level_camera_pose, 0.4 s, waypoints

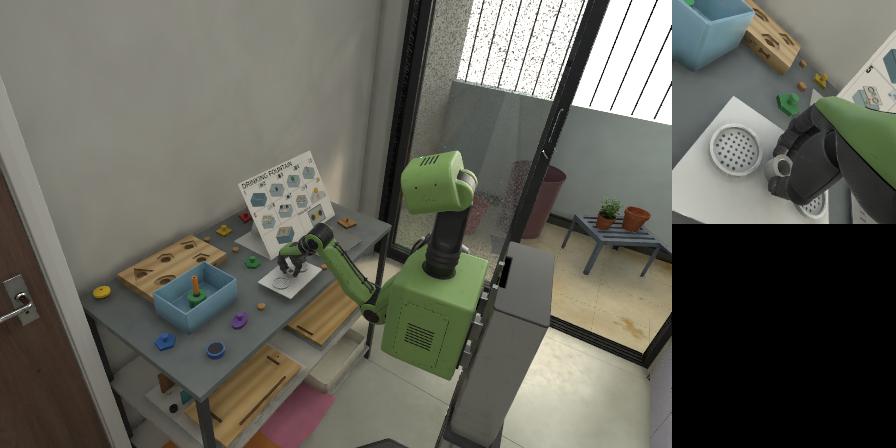R -94 888 1095, 2 100 9, -82 -4 57, 21, tips 15 28 124, 24 64 125, 6 65 125, -10 43 55. Base. Camera 1791, 4 53 85, 100 -7 0
R477722524502600509418496557021t500500500i500500500m500500500r500500500 B500500500

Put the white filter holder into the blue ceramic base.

R478705536505599509428497569006t503530489i497485495m499484494
